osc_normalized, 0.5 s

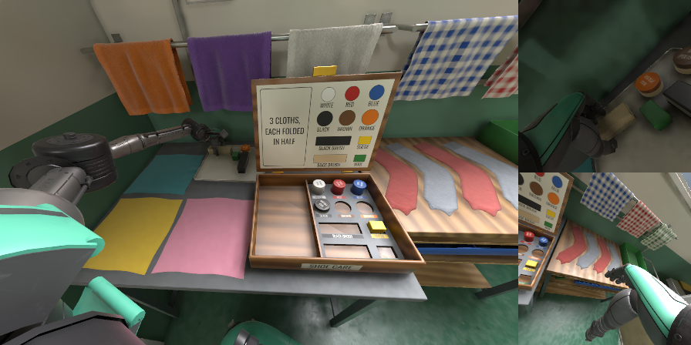R 404 -377 339, 0 0 -100, 100 0 0, 96, tips 15 -12 123, 21 106 124, 4 106 125, -13 107 122, -28 104 102. L 658 527 33, 14 10 -99, -96 -22 -16, 33, tips 15 -14 124, 15 -80 126, 7 -44 74, -10 -40 66, -21 -39 60. Base. Head 26 35. Camera 138 38 491, 65 36 -67, 43 -90 -6

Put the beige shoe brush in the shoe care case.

[0.000, 0.000, 0.000, 0.000, 0.000, 0.000, -1.00, 0.000, 0.000, 0.000, 0.000, 0.000, 0.000, 0.000, 0.000, 0.000, 0.000, 0.000, 0.000, 0.000, 0.000, 0.000, 0.013, -0.005, -0.011, 0.001, 0.000, 0.050, 0.57, 0.006, -0.042, -0.003, 0.006, 0.039, -0.003, 0.000, 0.000, -0.007, 0.000, -0.003, -0.006, -0.001, 0.000, -0.006, 0.000, 0.000, 0.000, 0.000, 0.000]
